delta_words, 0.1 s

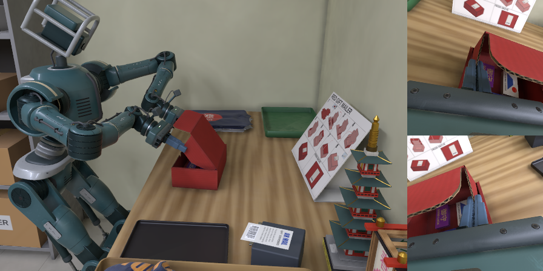R -72 472 1153, 86 47 -22, -27 6 -96, 2. L -30 472 1363, 88 46 -12, -11 -6 -99, 2. Base. Camera 617, 0 35 94, 100 1 0

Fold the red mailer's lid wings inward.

R left 7 down 14 tipnear 2 tipright 6 close 1 L left 7 down 14 away 2 tipnear 1 tipright 6 close 2 B500500500
